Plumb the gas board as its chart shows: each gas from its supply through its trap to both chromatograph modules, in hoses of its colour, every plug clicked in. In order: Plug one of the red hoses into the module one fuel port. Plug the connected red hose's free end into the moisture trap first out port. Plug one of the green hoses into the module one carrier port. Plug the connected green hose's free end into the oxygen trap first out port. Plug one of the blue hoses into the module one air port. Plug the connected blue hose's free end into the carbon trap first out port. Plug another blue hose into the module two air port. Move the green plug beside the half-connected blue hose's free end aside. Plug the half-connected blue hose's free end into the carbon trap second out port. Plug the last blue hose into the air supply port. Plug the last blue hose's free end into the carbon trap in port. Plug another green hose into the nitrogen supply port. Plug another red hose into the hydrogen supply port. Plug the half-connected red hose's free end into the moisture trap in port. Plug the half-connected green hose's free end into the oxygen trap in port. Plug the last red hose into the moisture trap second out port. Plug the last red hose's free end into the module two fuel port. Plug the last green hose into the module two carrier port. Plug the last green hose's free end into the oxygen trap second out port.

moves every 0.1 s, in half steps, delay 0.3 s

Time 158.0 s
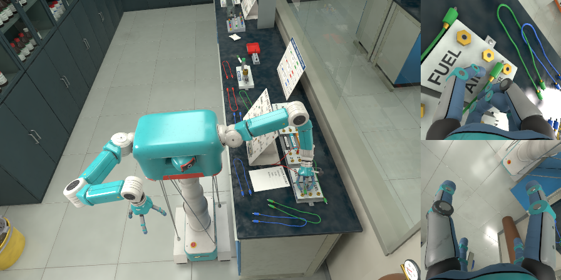C548 R411762382499600501600501505126t500427623i572500623m500572623r428500623e345734395 L603835453494577436492436424000t500484597i520500623m500516571r480500623e581726487

hold
hold
hold
Li501500499
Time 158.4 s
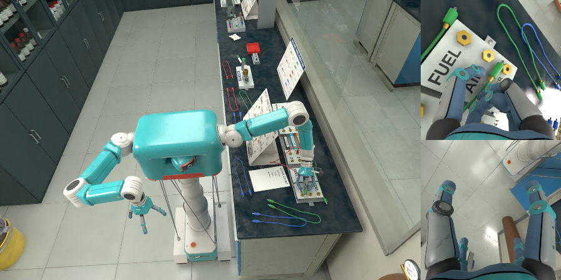C548 R411762382499600501600501505126t500427623i572500623m500572623r428500623e345734395 L603834453494577436492436423000t500483597i520500623m500516571r480500623e581726487

L500498500500502500500
hold
hold
hold
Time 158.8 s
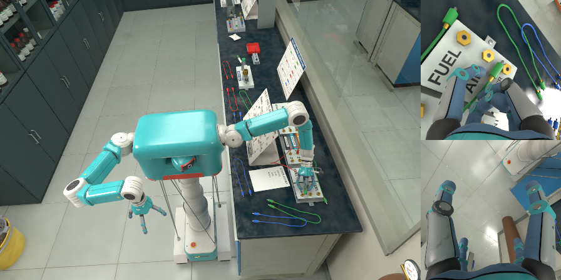C548 R411762382499600501600501505126t500427623i572500623m500572623r428500623e345734395 L603834453493577437491436423000t500484597i520500623m500516571r480500623e581726487

Li500500501
L500498500i490500501r510500501
hold
Li490500500r510500500
Li490500500r512500498
